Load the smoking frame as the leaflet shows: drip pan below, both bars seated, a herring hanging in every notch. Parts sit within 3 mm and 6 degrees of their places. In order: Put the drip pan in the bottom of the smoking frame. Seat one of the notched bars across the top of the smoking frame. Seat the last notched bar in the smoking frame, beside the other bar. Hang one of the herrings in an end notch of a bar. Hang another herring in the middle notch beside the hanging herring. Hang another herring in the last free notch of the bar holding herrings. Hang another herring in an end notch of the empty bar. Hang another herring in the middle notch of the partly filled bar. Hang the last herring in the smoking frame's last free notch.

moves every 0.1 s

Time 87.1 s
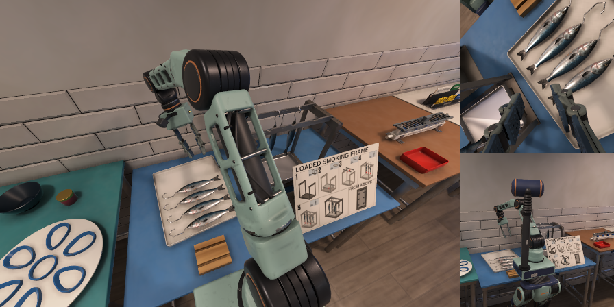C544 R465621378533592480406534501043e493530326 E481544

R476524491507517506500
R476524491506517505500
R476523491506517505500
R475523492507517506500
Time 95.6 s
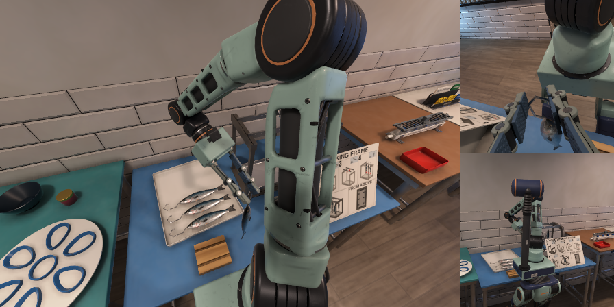C544 R512601320563556446435500424029e521512309 E481544

R498500539500481500500
R494499543500481500500
R490499548500481500500
R487500550500482500500e482513516
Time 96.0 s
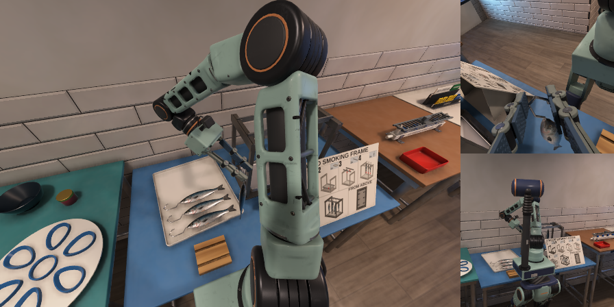C544 R509601340576555465459499409029e518517318 E481544

R485499551500483500500e473510509
R483497553501483500500e469508505
R482495553501484500500e469507502
R483494552501485500500e471509502
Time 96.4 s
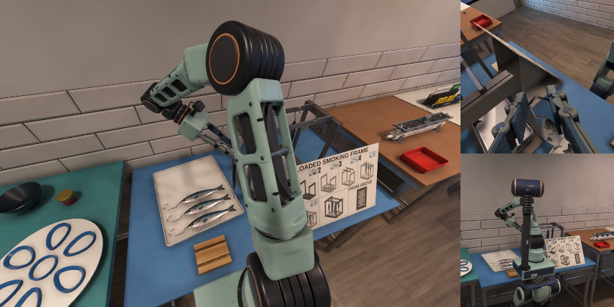C544 R501599363582555484481499402029e505522322 E481544

R484492552501486500500e474511503
R485491553501487500500e477513506
R486491553500488500500e479515508
R487491553500488500500e480517509
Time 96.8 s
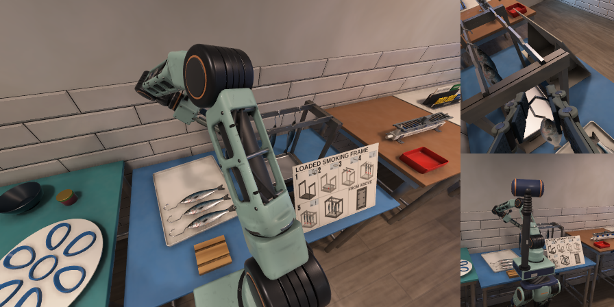C544 R495596386583555498499498400029e494528325 E481544

R489490554501488500500
R491490554501488500500
R494490555501489500500
R498490554501489500500
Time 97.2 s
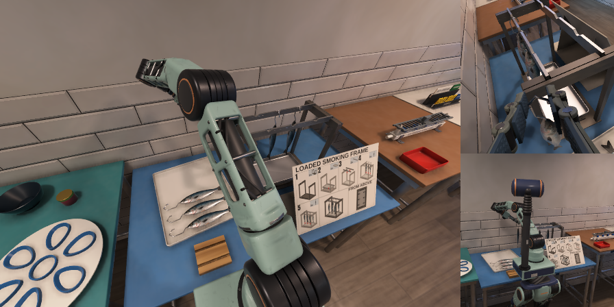C544 R491591410582556511515498401029e488539332 E481544

R508491551501489500500
R521492546502489500500
R536493530501491500500
R548494511501493500500
